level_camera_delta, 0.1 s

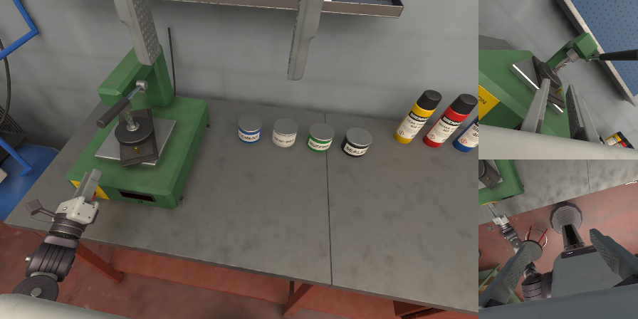R -14 99 182, 0 100 0, 98 0 -18, 104. L -378 547 391, 10 -10 99, 81 -57 -14, 28. Camera 1605, 0 78 62, 100 0 0

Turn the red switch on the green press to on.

R503500499500500500500 L458551494476518496501
